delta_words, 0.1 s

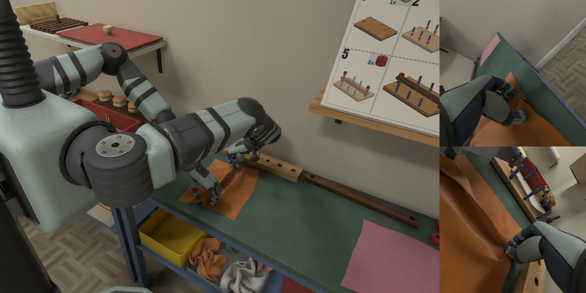R 67 680 830, 0 100 1, -89 -1 46, 0, tips 13 37 102, 14 47 106, 4 45 104, -11 40 102. L -35 673 658, 0 100 -1, -91 0 42, 37, tips 12 -15 104, 18 -64 105, 3 -64 105, -11 -65 102. Base. Camera 694, 1 58 81, 100 -2 0

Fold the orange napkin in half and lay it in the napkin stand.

R right 0 open 1t503518492i503483493m501494497r500500500 L down 5 open 1t500500500i500500500m500500500r500500500 B500500500
